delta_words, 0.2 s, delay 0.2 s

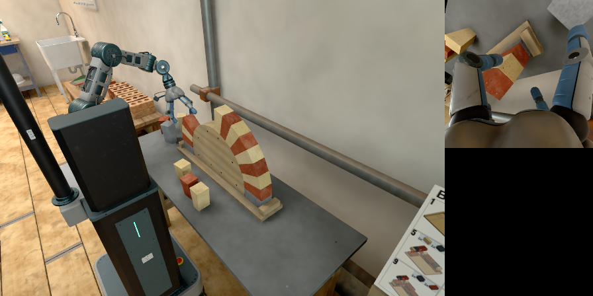R -248 628 1258, 30 91 -29, 68 0 73, 87, tips 0 -54 157, 113 0 147, 0 52 157, -114 0 146. Base. Camera 821, -4 56 83, 100 7 0

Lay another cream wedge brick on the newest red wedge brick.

R left 15 down 22 away 88 tipaway 10 ccw 19 tipleft 17 open 1t500501500i510500492m500501500r491500493
